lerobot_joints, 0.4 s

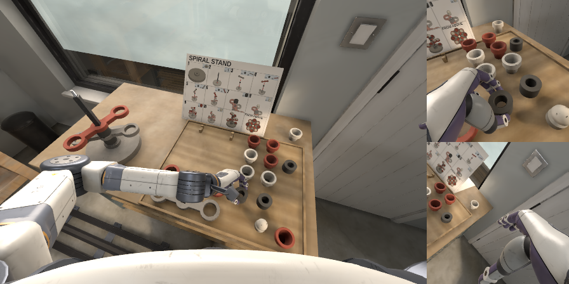R joints -48 68 96 130 95 -99 19, 304 -450 349, 0 0 -100, 100 0 0, 96, tips 15 -12 123, 21 106 124, 4 106 125, -13 107 122, -28 104 102. L joints 54 29 -94 127 21 -56 89, 328 -91 43, -24 -44 -87, -88 47 1, 40, tips 15 -19 124, 24 -74 125, 6 -74 125, -10 -40 63, -21 -39 56. Torso joints 689. Base. Head 0 52. Camera 125 0 593, 62 0 -79, 0 -100 0
{"right_j1.pos": -48.0, "right_j2.pos": 68.1, "right_j3.pos": 96.0, "right_j4.pos": 130.4, "right_j5.pos": 95.5, "right_j6.pos": -99.3, "right_j7.pos": 18.8, "right_grip.pos": 100, "right_thumb_x.pos": 14.9, "right_thumb_y.pos": -12.0, "right_thumb_z.pos": 123.1, "right_index_x.pos": 21.1, "right_index_y.pos": 105.6, "right_index_z.pos": 124.2, "right_middle_x.pos": 3.9, "right_middle_y.pos": 106.3, "right_middle_z.pos": 125.3, "right_ring_x.pos": -12.6, "right_ring_y.pos": 106.7, "right_ring_z.pos": 121.6, "right_little_x.pos": -28.1, "right_little_y.pos": 104.4, "right_little_z.pos": 102.2, "left_j1.pos": 53.6, "left_j2.pos": 29.5, "left_j3.pos": -93.5, "left_j4.pos": 126.7, "left_j5.pos": 21.5, "left_j6.pos": -55.9, "left_j7.pos": 88.6, "left_grip.pos": 42, "left_thumb_x.pos": 14.9, "left_thumb_y.pos": -18.9, "left_thumb_z.pos": 124.2, "left_index_x.pos": 23.7, "left_index_y.pos": -74.0, "left_index_z.pos": 125.1, "left_middle_x.pos": 5.7, "left_middle_y.pos": -74.0, "left_middle_z.pos": 124.7, "left_ring_x.pos": -9.8, "left_ring_y.pos": -40.0, "left_ring_z.pos": 62.8, "left_little_x.pos": -20.7, "left_little_y.pos": -39.2, "left_little_z.pos": 56.5, "t1.pos": 688.7, "forward.pos": 0.0, "left.pos": 0.0, "turn_left.pos": 0.0, "pan.pos": 0.0, "tilt.pos": 52.0}

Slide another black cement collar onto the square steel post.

{"right_j1.pos": -48.0, "right_j2.pos": 68.0, "right_j3.pos": 96.0, "right_j4.pos": 130.4, "right_j5.pos": 95.5, "right_j6.pos": -99.2, "right_j7.pos": 18.8, "right_grip.pos": 100, "right_thumb_x.pos": 14.9, "right_thumb_y.pos": -12.0, "right_thumb_z.pos": 123.1, "right_index_x.pos": 21.1, "right_index_y.pos": 105.6, "right_index_z.pos": 124.2, "right_middle_x.pos": 3.9, "right_middle_y.pos": 106.3, "right_middle_z.pos": 125.3, "right_ring_x.pos": -12.6, "right_ring_y.pos": 106.7, "right_ring_z.pos": 121.6, "right_little_x.pos": -28.1, "right_little_y.pos": 104.4, "right_little_z.pos": 102.2, "left_j1.pos": 65.8, "left_j2.pos": 41.3, "left_j3.pos": -90.4, "left_j4.pos": 130.8, "left_j5.pos": 40.8, "left_j6.pos": -49.5, "left_j7.pos": 79.6, "left_grip.pos": 26, "left_thumb_x.pos": 17.9, "left_thumb_y.pos": -53.9, "left_thumb_z.pos": 113.2, "left_index_x.pos": 21.7, "left_index_y.pos": -54.9, "left_index_z.pos": 121.1, "left_middle_x.pos": 5.9, "left_middle_y.pos": -56.2, "left_middle_z.pos": 118.8, "left_ring_x.pos": -9.7, "left_ring_y.pos": -39.9, "left_ring_z.pos": 58.6, "left_little_x.pos": -20.6, "left_little_y.pos": -39.2, "left_little_z.pos": 54.0, "t1.pos": 689.1, "forward.pos": 0.1, "left.pos": 0.1, "turn_left.pos": 0.0, "pan.pos": 0.0, "tilt.pos": 52.0}
